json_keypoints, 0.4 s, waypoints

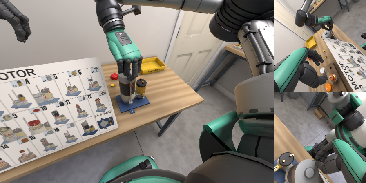R 381 -121 215, -1 2 -100, -96 -29 0, 0, tips 15 38 124, 24 53 126, 5 51 124, -10 43 56, -22 42 51. L 495 163 327, 1 0 -100, -1 100 0, 36, tips 15 -21 124, 24 -73 125, 6 -72 125, -10 -40 66, -22 -39 59. Base. Camera 136 -33 422, 60 -30 -74, -39 -92 5
{"right": {"points": [381.2, -123.4, 335.3, 390.1, -118.5, 215.4, 371.0, -124.2, 215.4], "thumb": [14.8, 37.9, 123.6], "index": [23.7, 53.3, 125.5], "middle": [5.4, 51.0, 124.2], "ring": [-10.1, 43.0, 55.9], "little": [-21.9, 41.9, 51.0]}, "left": {"points": [494.2, 162.5, 446.7, 494.7, 191.3, 326.9, 495.5, 135.0, 326.6], "thumb": [15.2, -21.1, 124.0], "index": [23.8, -72.6, 125.1], "middle": [5.8, -72.3, 125.3], "ring": [-9.9, -39.7, 65.7], "little": [-21.7, -38.6, 59.5]}, "base": [0.0, 0.0, 0.000]}

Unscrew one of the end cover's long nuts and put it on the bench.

{"right": {"points": [382.0, -122.6, 337.4, 393.6, -120.1, 217.4, 370.2, -122.6, 217.4], "thumb": [14.8, 35.1, 123.6], "index": [24.7, 55.8, 125.7], "middle": [5.4, 53.6, 124.5], "ring": [-10.2, 43.3, 55.6], "little": [-21.6, 41.9, 51.0]}, "left": {"points": [494.4, 162.5, 446.7, 494.9, 191.5, 326.9, 495.6, 134.7, 326.6], "thumb": [15.2, -20.5, 124.4], "index": [23.8, -72.1, 125.2], "middle": [5.8, -72.5, 125.4], "ring": [-10.0, -39.8, 65.9], "little": [-21.3, -38.8, 60.3]}, "base": [-0.1, -0.1, 0.000]}
